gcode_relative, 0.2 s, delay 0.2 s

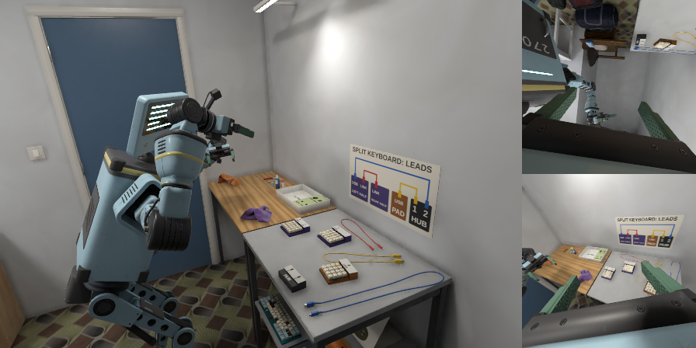R 345 -410 592, 86 29 -42, 33 -94 1, 110. L 471 46 383, -36 -88 -31, 91 -40 10, 110. Base. Camera -64 -1228 738, 49 82 -31, 84 -53 -7

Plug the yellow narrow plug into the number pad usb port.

M100 (base) 17.3 -12.4 -3.6
